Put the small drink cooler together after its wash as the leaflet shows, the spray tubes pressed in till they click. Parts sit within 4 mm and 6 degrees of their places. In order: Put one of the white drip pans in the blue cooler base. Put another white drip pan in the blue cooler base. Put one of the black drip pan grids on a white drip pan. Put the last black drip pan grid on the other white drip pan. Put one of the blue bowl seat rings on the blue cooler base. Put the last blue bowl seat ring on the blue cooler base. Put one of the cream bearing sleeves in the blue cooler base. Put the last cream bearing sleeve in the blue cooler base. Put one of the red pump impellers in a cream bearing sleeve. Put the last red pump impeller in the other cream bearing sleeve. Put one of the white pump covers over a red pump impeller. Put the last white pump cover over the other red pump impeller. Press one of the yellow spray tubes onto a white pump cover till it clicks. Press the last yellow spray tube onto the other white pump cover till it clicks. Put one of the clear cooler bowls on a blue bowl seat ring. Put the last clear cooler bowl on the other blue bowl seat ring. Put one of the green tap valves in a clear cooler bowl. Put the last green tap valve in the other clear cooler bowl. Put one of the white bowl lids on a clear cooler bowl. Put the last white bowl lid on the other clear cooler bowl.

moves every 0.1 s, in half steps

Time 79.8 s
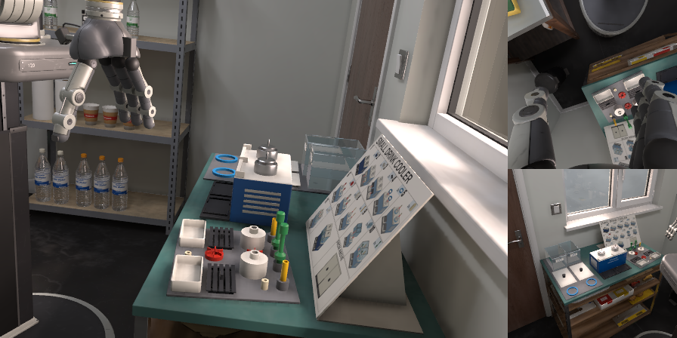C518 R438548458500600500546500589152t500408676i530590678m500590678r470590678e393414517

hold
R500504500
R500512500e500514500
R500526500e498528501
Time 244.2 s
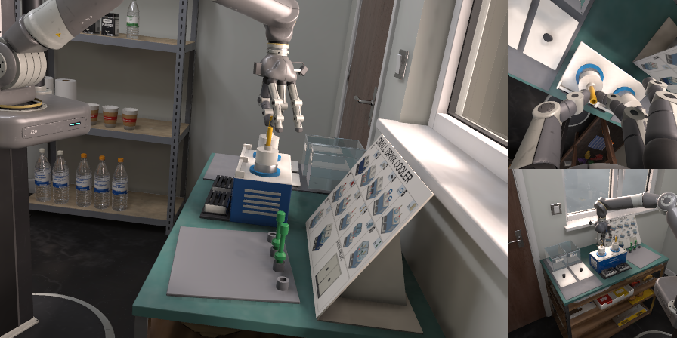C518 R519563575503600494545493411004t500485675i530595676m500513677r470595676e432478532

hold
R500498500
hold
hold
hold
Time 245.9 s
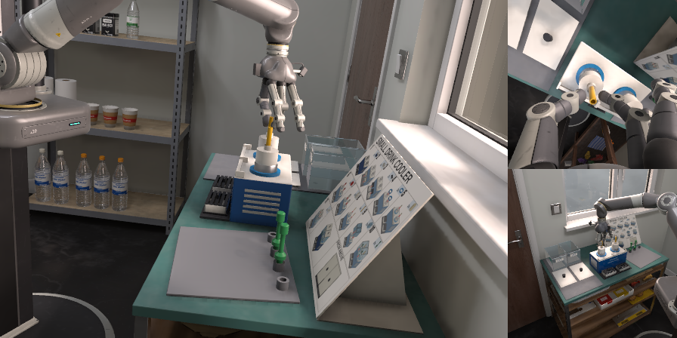C518 R519564575503600494545493411022t500476675i530610668m500522678r470610668e432478532

Ri500515489r500516489
Ri500511491r500511491
Rr500507494
Ri500504497
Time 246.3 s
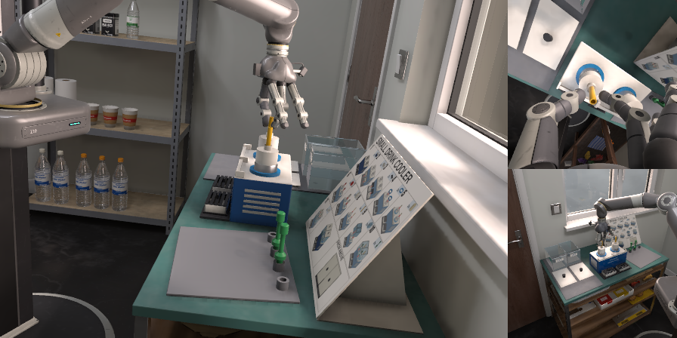C518 R519564575503600494545493411023t500476676i530624658m500522678r470624658e432478532

Ri500502498
Ri500501499r500501499
R500496500
R497476497
R492454492500502500500
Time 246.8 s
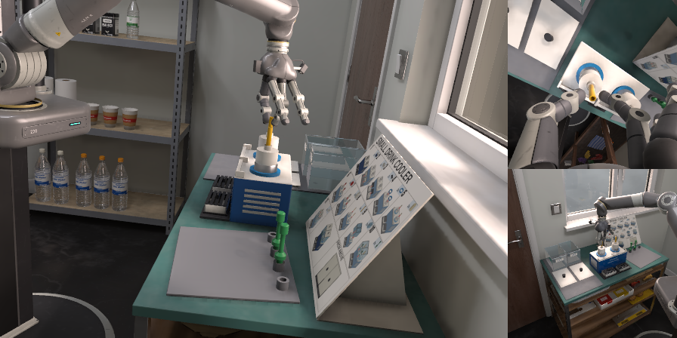C518 R519562575503600494545493411023t500476676i530624657m500522678r470624657e431477532

R473454477500506500500
R450470459500512500500
R431484436500518500500e437448454
R418494422500520502500e424446448
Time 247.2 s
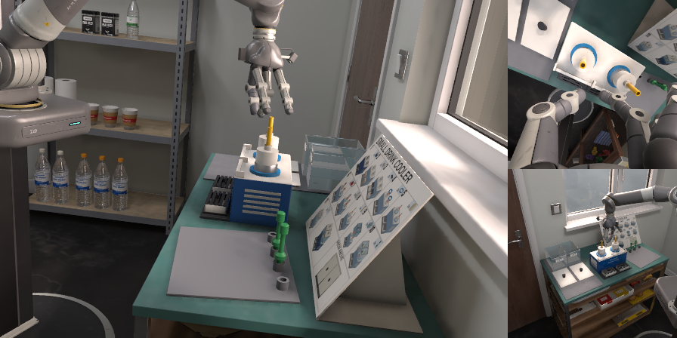C518 R506554564503600493535492407023t500476676i530624657m500522678r470624657e420467526

R414498413500522502500e416446457
R417500412500522502500e411450468
R419500410501522502500e412454480
R420500406501524502500e412458491
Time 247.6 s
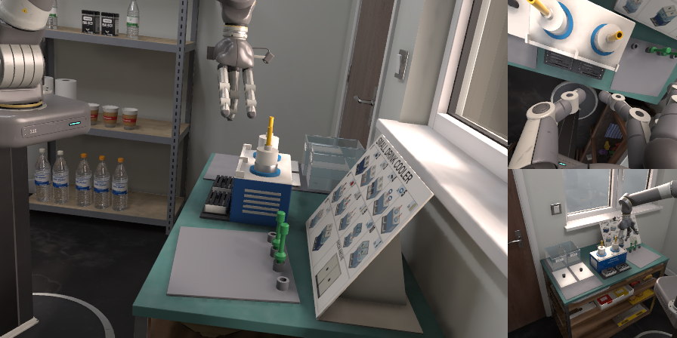C518 R488555544502600493519493402023t500476676i530624657m500522678r470624657e401456518

R423498405500524502500e416462500
R425498403500522502500e421468511
R429498402500522502500e427472519
R430500400500522502500
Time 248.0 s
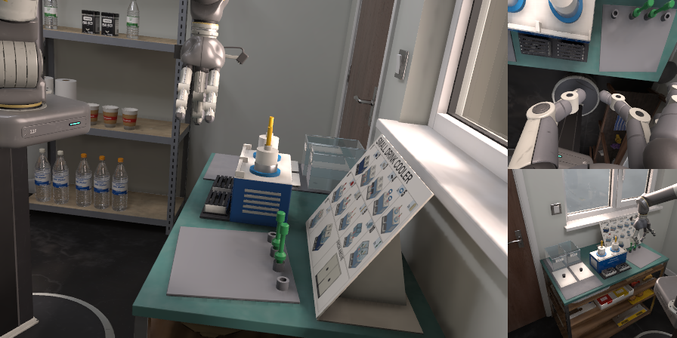C518 R471554523500600493501493400023t500476676i530624657m500522678r470624657e382448521

R430500400500522502500
R430498400500522502500
R430498400500524502500
R430500400498524501500
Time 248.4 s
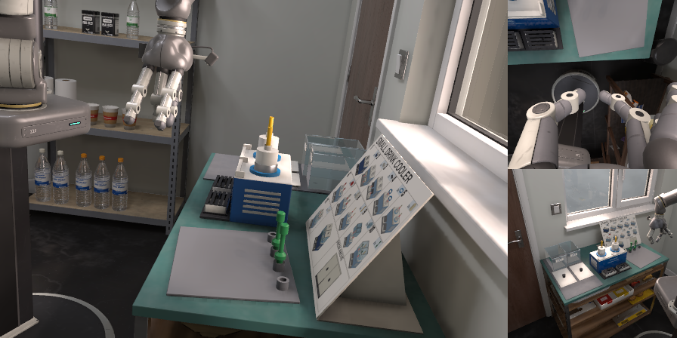C518 R455554500499600494483493402023t500476676i530624657m500522678r470624657e371444529

R430500400498522501500
R429498402498522501500
R429500404500522502500
R434500410500520500500
